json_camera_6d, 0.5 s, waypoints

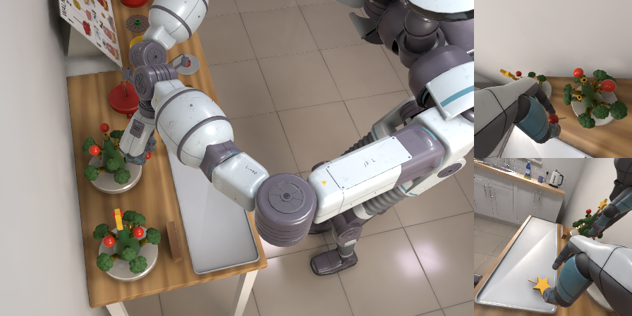R -190 -74 1451, 16 52 84, 3 85 -53, 30, tips 21 23 153, 22 93 155, 9 54 93. L -249 -13 1296, 9 38 92, 52 -81 28, 10, tips 21 -37 153, 23 -79 154, 9 -55 79. Base. Camera 1279, 8 -53 -85
{"right": {"position": [-0.190, -0.074, 1.451], "rotation": [0.987, -0.112, -0.117, 0.034, 0.849, -0.528], "gripper": 0.030, "thumb": [0.021, 0.023, 0.153], "index": [0.022, 0.093, 0.155], "middle": [0.009, 0.054, 0.093]}, "left": {"position": [-0.249, -0.013, 1.296], "rotation": [-0.852, -0.451, 0.266, 0.517, -0.809, 0.281], "gripper": 0.010, "thumb": [0.021, -0.037, 0.153], "index": [0.023, -0.079, 0.154], "middle": [0.009, -0.055, 0.079]}, "base": [0.000, 0.000, 0.000]}

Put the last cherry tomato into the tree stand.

{"right": {"position": [-0.185, -0.072, 1.458], "rotation": [0.981, -0.148, -0.125, 0.062, 0.850, -0.523], "gripper": 0.030, "thumb": [0.021, 0.023, 0.153], "index": [0.022, 0.093, 0.155], "middle": [0.009, 0.054, 0.093]}, "left": {"position": [-0.291, -0.048, 1.281], "rotation": [-0.995, -0.002, 0.103, 0.032, -0.957, 0.289], "gripper": 0.000, "thumb": [0.022, -0.045, 0.151], "index": [0.024, -0.072, 0.153], "middle": [0.009, -0.055, 0.079]}, "base": [0.000, 0.000, 0.000]}
